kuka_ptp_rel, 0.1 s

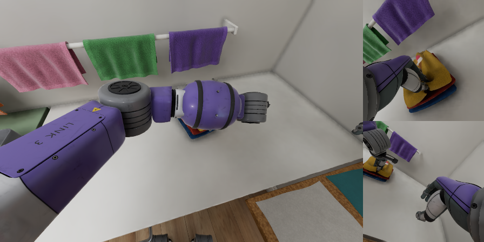R joints 122 133 -95 130 104 -36 -22, 322 -443 1013, 34 5 -94, 93 16 34, 39, tips 15 20 124, 21 74 125, 4 74 125, -12 74 122. L joints 101 -10 -96 76 35 -104 115, 518 -122 872, 13 7 -99, -86 -49 -15, 0, tips 14 -40 125, 22 -53 126, 2 -49 126, -13 -47 121. Torso joints 415. Base. Head 0 52. Camera 168 0 1289, 62 0 -78, 0 -100 0

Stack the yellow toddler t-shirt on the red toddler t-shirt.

R: GRIP(39.0)
L: PTP_REL {A1 -0.06, A2 -0.12, A3 0.03, A4 0.23, A5 -0.01, A6 -0.31, A7 0.19}
